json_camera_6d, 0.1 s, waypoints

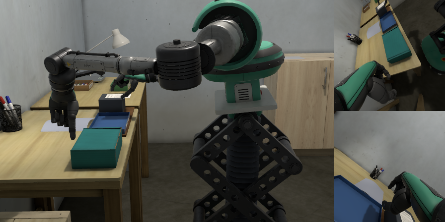R -212 -82 1748, -64 75 14, -76 -60 -26, 23, tips 15 20 124, 15 73 126, 7 44 74, -10 40 66, -22 39 60. L -264 65 1124, 9 100 3, 26 1 -97, 23, tips 15 -20 124, 15 -73 125, 6 -43 75, -10 -40 67, -21 -39 60. Base. Camera 520, -2 -96 -27
{"right": {"position": [-0.212, -0.082, 1.748], "rotation": [0.113, 0.273, -0.955, -0.760, -0.596, -0.260], "gripper": 0.023, "thumb": [0.015, 0.020, 0.124], "index": [0.015, 0.073, 0.126], "middle": [0.007, 0.044, 0.074], "ring": [-0.010, 0.040, 0.066], "little": [-0.022, 0.039, 0.060]}, "left": {"position": [-0.264, 0.065, 1.124], "rotation": [0.962, -0.093, 0.257, 0.259, 0.011, -0.966], "gripper": 0.023, "thumb": [0.015, -0.020, 0.124], "index": [0.015, -0.073, 0.125], "middle": [0.006, -0.043, 0.075], "ring": [-0.010, -0.040, 0.067], "little": [-0.021, -0.039, 0.060]}, "base": [0.000, 0.000, 0.000]}

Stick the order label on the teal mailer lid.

{"right": {"position": [-0.211, -0.081, 1.751], "rotation": [0.114, 0.268, -0.957, -0.758, -0.598, -0.258], "gripper": 0.023, "thumb": [0.015, 0.021, 0.124], "index": [0.015, 0.073, 0.126], "middle": [0.007, 0.044, 0.074], "ring": [-0.010, 0.040, 0.067], "little": [-0.022, 0.039, 0.060]}, "left": {"position": [-0.264, 0.063, 1.127], "rotation": [0.963, -0.094, 0.251, 0.253, 0.008, -0.967], "gripper": 0.023, "thumb": [0.014, -0.020, 0.124], "index": [0.015, -0.073, 0.125], "middle": [0.006, -0.043, 0.075], "ring": [-0.010, -0.041, 0.066], "little": [-0.020, -0.039, 0.060]}, "base": [-0.008, -0.049, -0.134]}
